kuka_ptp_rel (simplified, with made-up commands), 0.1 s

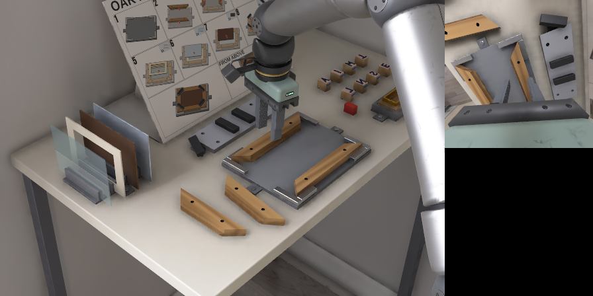R joints 36 46 15 81 -12 55 -94, 583 -275 913, 0 0 -100, 97 -25 0, 38. Torso joints 522. Camera -93 570 1665, 55 -58 -60, -72 -69 0

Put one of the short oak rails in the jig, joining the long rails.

PTP_REL {A1 -2.17, A2 -2.42, A3 -2.08, A4 4.05, A5 1.86, A6 -2.20, A7 9.23}
